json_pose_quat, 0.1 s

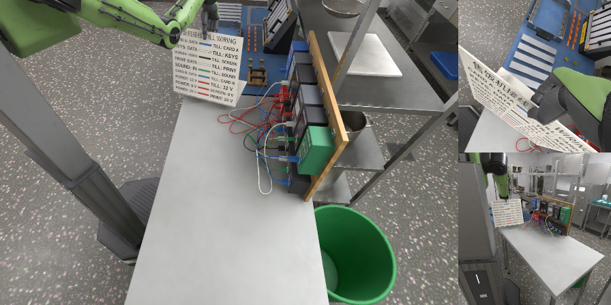R 594 -116 1131, -48 -11 -87, 84 24 -49, 0, tips 15 39 124, 21 52 126, 5 51 123, -12 48 121. Base. Camera -208 -735 1628, 52 31 -79, 54 -84 2
{"arm": {"position": [0.594, -0.116, 1.131], "rotation": [0.164, -0.584, -0.771, 0.195], "gripper": 0.000, "thumb": [0.015, 0.039, 0.124], "index": [0.021, 0.052, 0.126], "middle": [0.005, 0.051, 0.123], "ring": [-0.012, 0.048, 0.121]}, "base": [0.000, 0.000, 0.000]}

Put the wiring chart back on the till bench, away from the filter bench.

{"arm": {"position": [0.594, -0.115, 1.131], "rotation": [0.182, -0.635, -0.729, 0.179], "thumb": [0.015, 0.065, 0.112], "index": [0.020, 0.036, 0.117], "middle": [0.005, 0.047, 0.122], "ring": [-0.012, 0.047, 0.120]}}
